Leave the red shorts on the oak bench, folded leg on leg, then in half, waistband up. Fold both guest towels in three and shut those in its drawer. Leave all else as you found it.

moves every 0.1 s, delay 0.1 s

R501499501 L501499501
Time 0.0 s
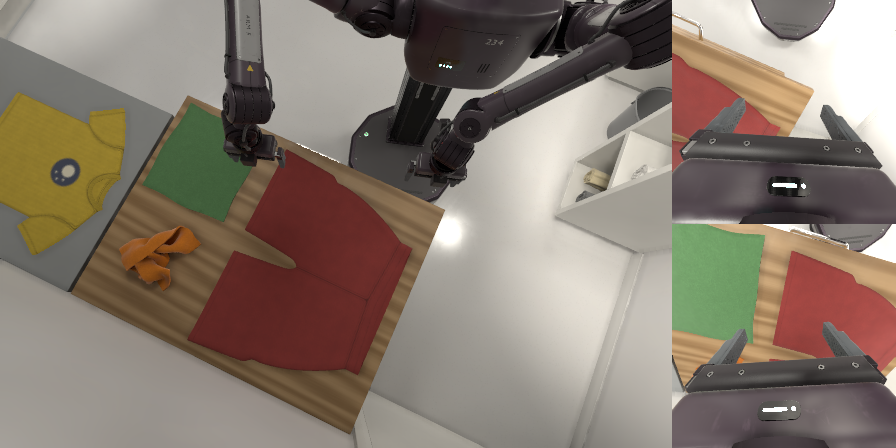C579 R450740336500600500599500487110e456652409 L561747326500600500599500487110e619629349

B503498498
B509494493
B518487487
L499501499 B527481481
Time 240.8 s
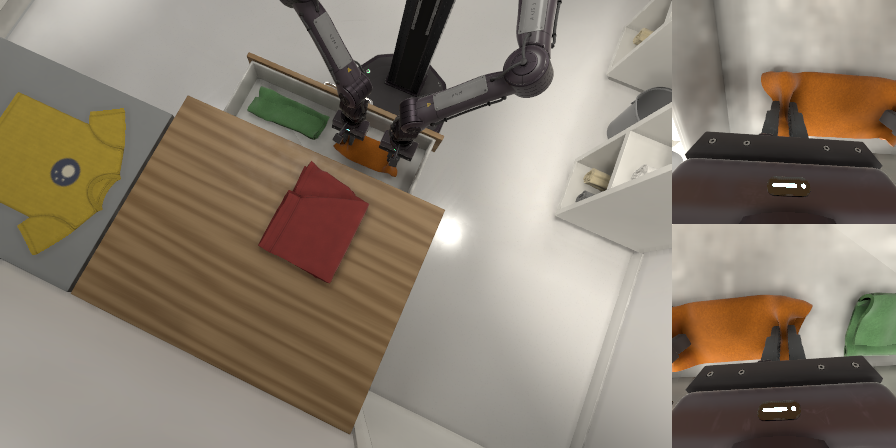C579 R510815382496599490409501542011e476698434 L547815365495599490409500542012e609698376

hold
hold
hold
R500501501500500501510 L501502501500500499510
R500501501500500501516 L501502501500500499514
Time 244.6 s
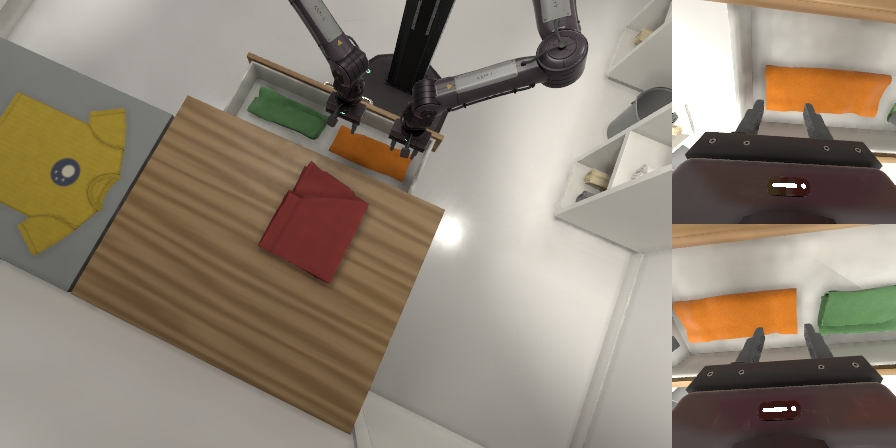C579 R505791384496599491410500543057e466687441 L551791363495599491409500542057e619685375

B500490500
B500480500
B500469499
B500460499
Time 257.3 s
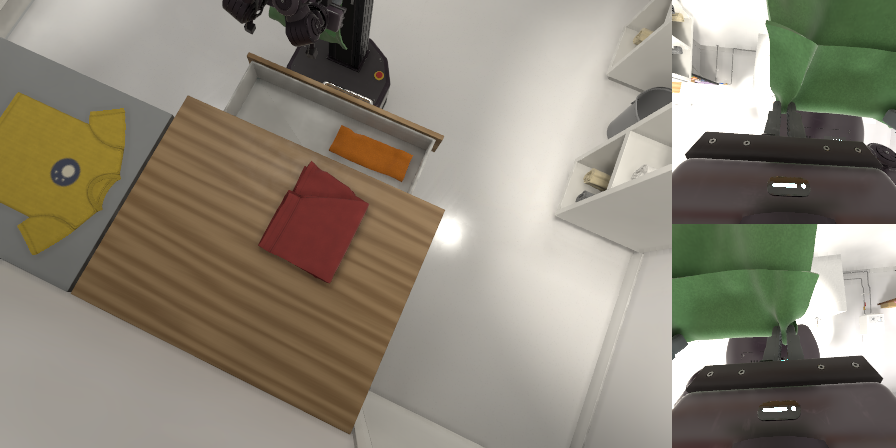C579 R462729466538547580410500543008e414649475 L500729449538547580409500542008e529642426

hold
hold
R501500502 L500501502
R502500502
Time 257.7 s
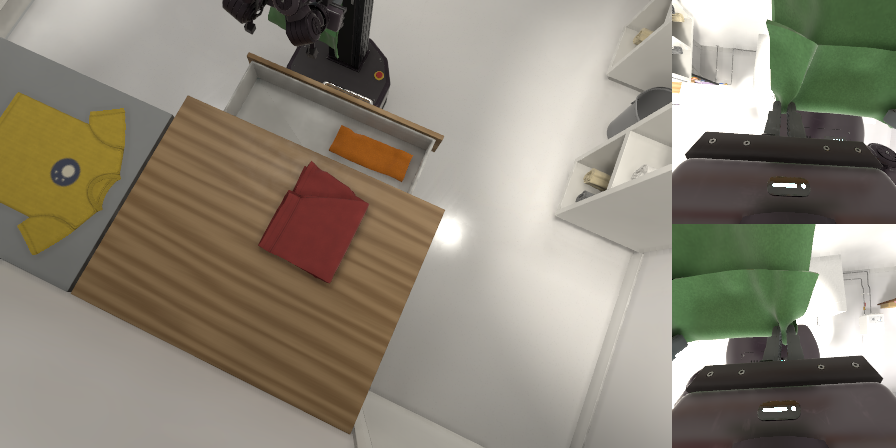C579 R462729466538547580410500543008e414649475 L500729449538547580409500543008e529642426

hold
L501500502
hold
hold
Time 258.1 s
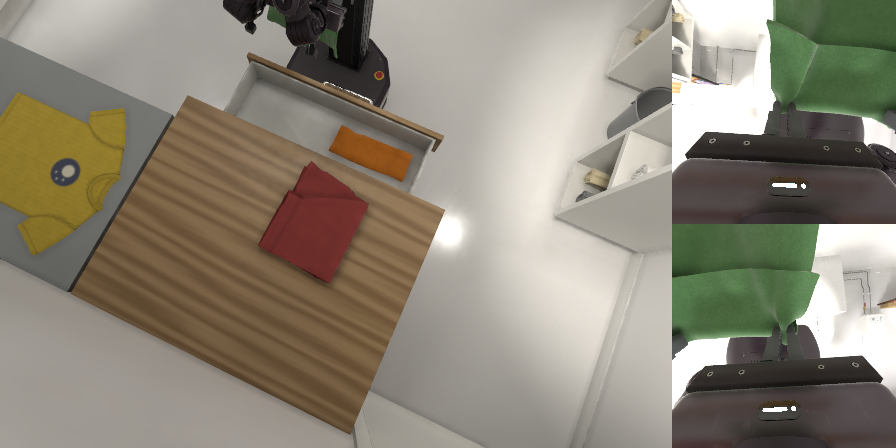C579 R463729466538547580410500543008e414649475 L500729449538547580410500543008e529643425

hold
hold
hold
hold
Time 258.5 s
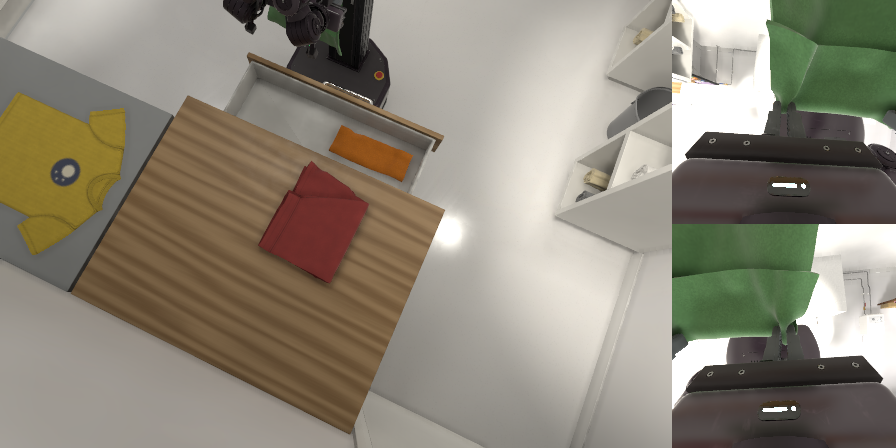C579 R463729466538547580410500543008e414649475 L500729449538547580409500543008e529643425

B502500500
B507499500
B513497501
B519496501
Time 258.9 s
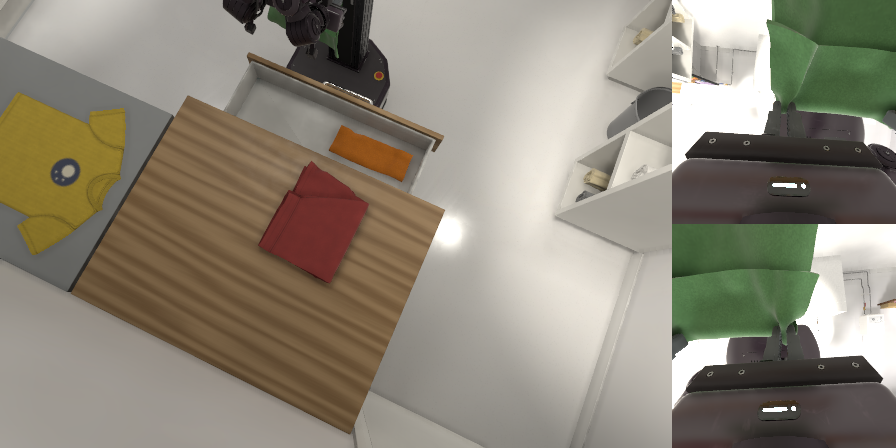C579 R462729466537547580410500543008e413649474 L500729448537547580409500543008e528643424

B524495501
B529494501
B534493501
B538492501
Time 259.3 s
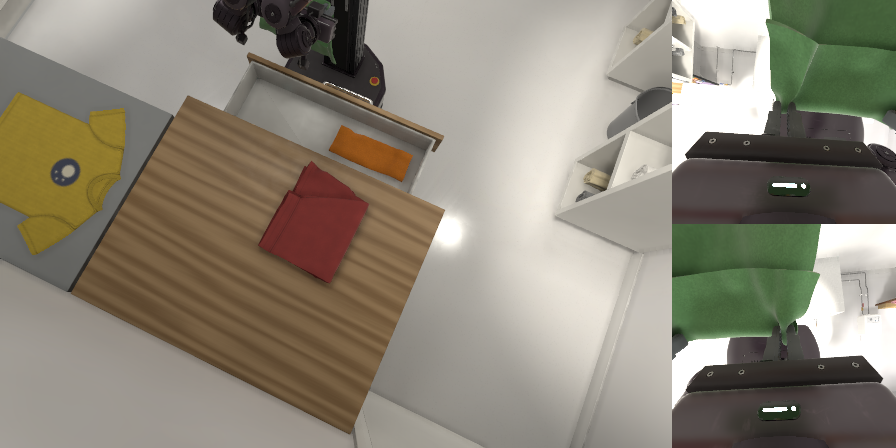C579 R456729457537547580409500542008e407649465 L494729439537547580409500542008e522643417

B541491501
B543491501
B546490502
B548490502
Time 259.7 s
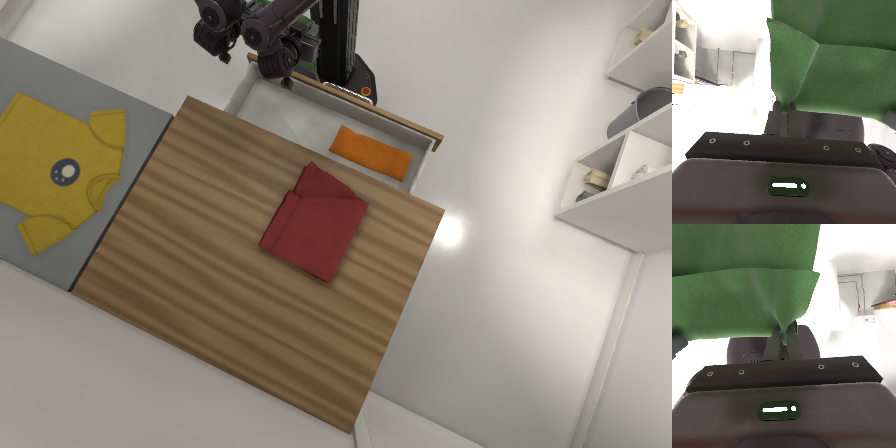C579 R445729442537547580409500542008e396649451 L483729425537547580409500542008e511643402

B549490502
B549490501
B548490501
B547490502
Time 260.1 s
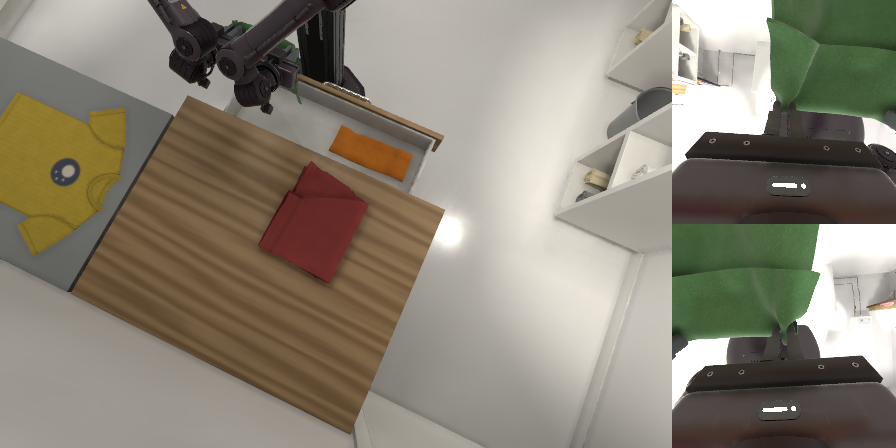C579 R432729424537547580409500542008e383649432 L470729407537547580409500541008e499643384

B546490502
B543491502
B539491501
B536492501
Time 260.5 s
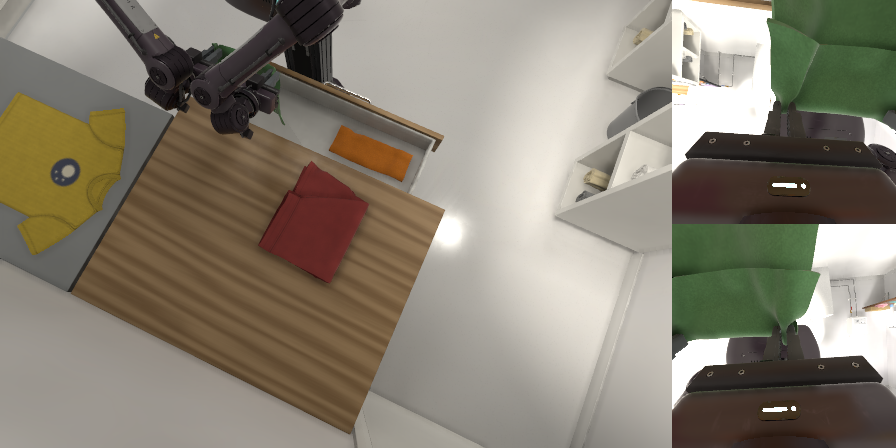C579 R420729407536547580409500541008e371649415 L458729390536547580409500541008e487643368

B532493501
B527495501
B522496501
B517496501
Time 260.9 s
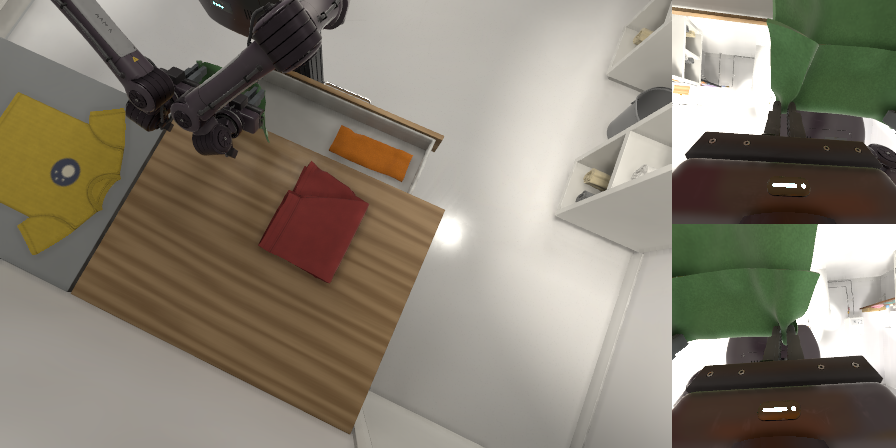C579 R411729395536547581409500541008e362649404 L449729379536547580409500541008e479643356

B511497500
B505499500
hold
hold
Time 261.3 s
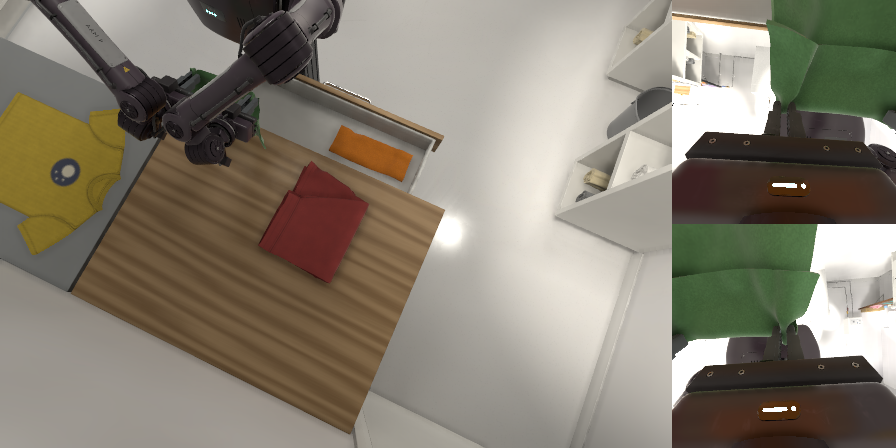C579 R408729391536547581409500541008e358649399 L446729374536547581409500541008e476643352

hold
hold
hold
hold
